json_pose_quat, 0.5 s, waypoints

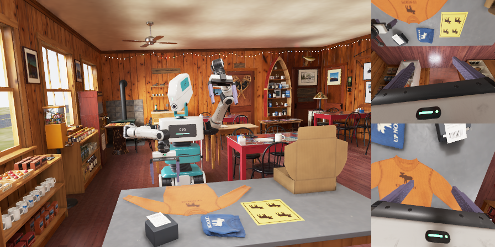R 573 -155 178, 5 0 -100, 0 -100 0, 128. L 560 198 604, 51 0 -86, -11 99 -7, 128. Base. Camera 1890 -195 672, -98 12 -13, 13 99 -4
{"right": {"position": [0.573, -0.155, 0.178], "rotation": [0.000, -1.000, 0.002, -0.026], "gripper": 0.128}, "left": {"position": [0.560, 0.198, 0.604], "rotation": [0.266, -0.064, 0.962, -0.018], "gripper": 0.128}, "base": [0.000, 0.000, 0.000]}

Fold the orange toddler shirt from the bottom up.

{"left": {"position": [0.591, 0.190, 0.531], "rotation": [0.215, -0.333, 0.916, -0.069]}}
